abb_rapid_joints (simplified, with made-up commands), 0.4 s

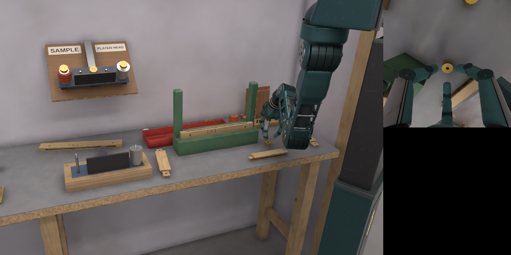R joints 55 11 106 20 -82 151, 347 -313 54, 0 0 -100, -92 38 0, 42, tips 0 -30 153, 25 14 153, -25 15 152. Torso joints 751. Base. Camera -251 1032 745, 56 -71 -42, -78 -63 2
MoveAbsJ [54.7,11.2,105.8,20.2,-82.3,151.2], v10, fine, tool0;
g_MoveTo 42.0;
Set_thumb [0.0,-29.5,152.8];
Set_index [25.1,14.5,152.7];
Set_middle [-25.4,14.7,152.5];
Set_torso [751.1];
Set_base [0.0,0.0,0.0];

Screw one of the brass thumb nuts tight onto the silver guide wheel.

MoveAbsJ [54.9,9.6,101.8,20.7,-77.0,149.0], v80, fine, tool0;
g_MoveTo 42.3;
Set_thumb [0.0,-29.7,152.8];
Set_index [25.5,14.3,152.8];
Set_middle [-25.3,14.7,152.5];
Set_base [-0.2,0.0,0.0];
